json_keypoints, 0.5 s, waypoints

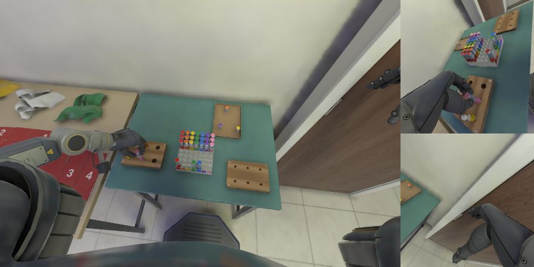R 451 -420 1211, 0 0 -100, 100 0 0, 96, tips 15 -12 123, 21 106 124, 4 106 125, -13 107 122, -28 104 102. L 345 275 951, 0 0 -100, -73 68 0, 8, tips 15 -35 124, 25 -56 125, 6 -59 125, -10 -43 56, -22 -41 51. Base. Head 7 59. Camera 99 7 1549, 51 6 -86, 12 -99 0
{"right": {"points": [451.7, -420.2, 1330.5, 393.4, -420.0, 1210.6, 509.4, -420.0, 1210.4], "thumb": [14.9, -12.0, 123.1], "index": [21.1, 105.6, 124.2], "middle": [3.9, 106.3, 125.3], "ring": [-12.5, 106.7, 121.6], "little": [-28.1, 104.4, 102.2]}, "left": {"points": [345.2, 275.8, 1071.3, 335.1, 285.0, 951.3, 355.3, 266.0, 951.4], "thumb": [15.0, -34.9, 124.2], "index": [24.6, -56.5, 125.5], "middle": [6.2, -58.9, 124.6], "ring": [-10.1, -42.7, 55.7], "little": [-21.9, -41.4, 51.0]}, "base": [0.0, 0.0, 0.000], "head": [0.118, 1.028]}

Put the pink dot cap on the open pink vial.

{"right": {"points": [451.8, -420.2, 1330.5, 393.6, -420.0, 1210.6, 509.6, -420.0, 1210.4]}, "left": {"points": [345.5, 276.8, 1068.4, 340.4, 285.7, 948.4, 350.9, 268.7, 948.4], "thumb": [16.8, -53.6, 117.8], "index": [21.8, -45.7, 121.4], "middle": [5.5, -51.1, 121.3], "ring": [-10.2, -42.9, 55.4], "little": [-21.5, -41.4, 50.9]}}
